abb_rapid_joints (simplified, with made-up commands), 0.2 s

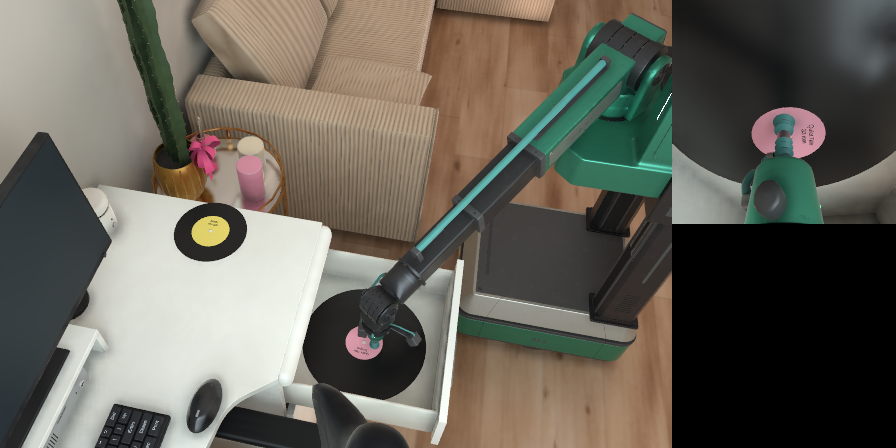R joints -53 69 167 153 0 -69 53, 502 596 568, 0 0 -100, 0 100 0, 0. Torso joints 545. Camera 453 1276 1949, 12 -59 -80, -98 -21 0
MoveAbsJ [-52.8,69.2,166.6,153.2,0.0,-69.2,52.6], v10, fine, tool0;
g_MoveTo 0.0;
Set_torso [544.7];

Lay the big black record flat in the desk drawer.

MoveAbsJ [-52.8,69.1,167.0,153.6,0.1,-69.1,52.6], v10, fine, tool0;
g_MoveTo 40.0;
